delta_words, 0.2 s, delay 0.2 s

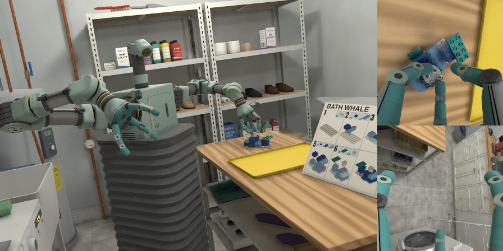R -156 195 964, 69 62 -37, -19 -34 -92, 142, tips 0 -82 147, 71 41 147, -71 41 147. L 302 410 1745, 33 91 -26, 71 -42 -57, 31, tips 0 28 147, 20 -11 148, -18 -10 147. Base. Camera 501, -3 19 98, 99 13 0

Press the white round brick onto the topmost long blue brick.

R right 0 tipaway 0 L right 1 down 12 tipaway 0 close 16t500500500i487502495m514501494 B500500500
